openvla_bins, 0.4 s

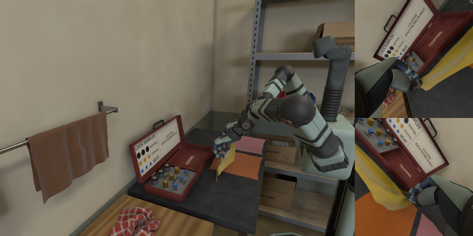R 287 114 1121, 2 95 30, -90 -11 41, 0, tips 9 37 103, 18 41 105, 3 57 104, -11 43 102. L 200 170 958, 1 95 31, 90 13 -41, 0, tips 11 -28 103, 17 -38 104, 4 -43 104, -11 -39 103. Base. Camera 616, -2 -95 -30

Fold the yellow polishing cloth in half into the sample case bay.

121 120 154 128 128 128 1 128 128 128 128 128 128 128 128 128 128 128 128 121 120 154 126 128 127 1 128 128 128 128 128 128 128 128 128 128 128 128 128 128 128
